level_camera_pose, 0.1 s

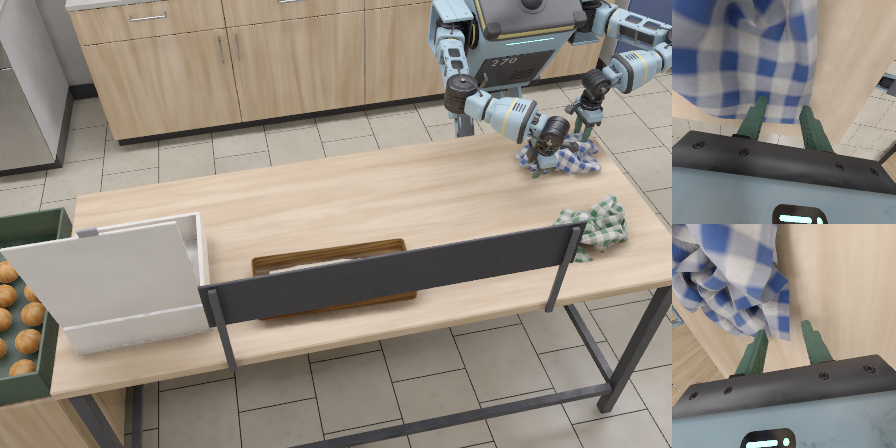R 590 1349 1555, -5 94 33, 17 34 -93, 45. L 798 1372 1749, 0 100 0, -19 0 98, 44. Base. Camera 1386, -2 71 70, 100 3 0
R647837639495594533517534407045 L700843687500600500481500598044 B500500500

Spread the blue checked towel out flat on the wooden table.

L700844687500600501481499598044
